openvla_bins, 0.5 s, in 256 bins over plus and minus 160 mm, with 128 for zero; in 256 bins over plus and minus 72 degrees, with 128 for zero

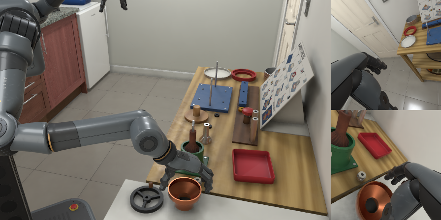R 58 209 886, 2 86 51, 98 -11 15, 96, tips 17 -19 119, 29 103 123, 6 104 123, -17 99 121. L -250 -488 1503, 0 87 50, -88 24 -40, 96, tips 17 13 122, 29 -106 123, 6 -107 125, -18 -107 121. Camera 705, -1 -87 -50

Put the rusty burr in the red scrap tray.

129 50 104 128 128 128 190 128 137 130 127 119 128 128 117 128 129 114 128 128 128 128 128 128 128 255 128 128 128 128 128 128 128 128 128 128 128 128
